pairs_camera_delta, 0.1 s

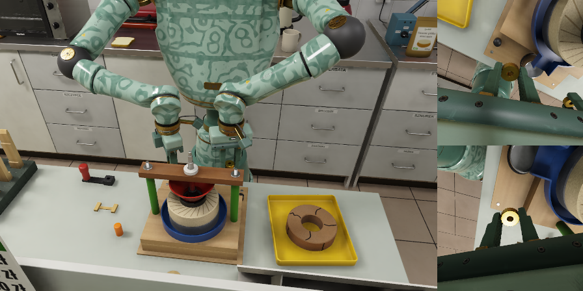R -139 50 1008, 0 79 61, 38 57 -73, 28. L 31 52 966, -1 79 61, -98 10 -14, 28. Base. Camera 790, 0 -79 -62

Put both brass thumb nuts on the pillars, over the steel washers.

R: position x=-6 y=-13 z=-33 rotation rx=+0.3 ry=-17.3 rz=-13.6 grip=-27 | L: position x=+2 y=-20 z=-50 rotation rx=+0.0 ry=-9.6 rz=-7.6 grip=-27 | base forward=+0 left=+0 turn_left=+0.0
